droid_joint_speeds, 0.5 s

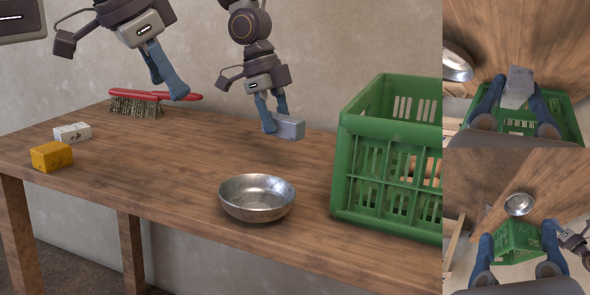R joints 139 -3 42 100 15 -19 -31, 416 37 224, 27 35 -90, -79 61 0, 72. L joints 120 -5 -31 99 -36 -1 -11, 460 301 96, 37 -8 -93, 21 98 0, 31. Torso joints 393. Camera 741 -399 353, -46 80 -38, 87 49 -1

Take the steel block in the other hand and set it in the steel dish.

[-0.24, 0.06, -0.10, -0.16, -0.35, 0.04, -0.50, 0.00, -0.01, -0.07, -0.07, -0.09, -0.33, -0.15, -0.51, 1.00, 0.000]
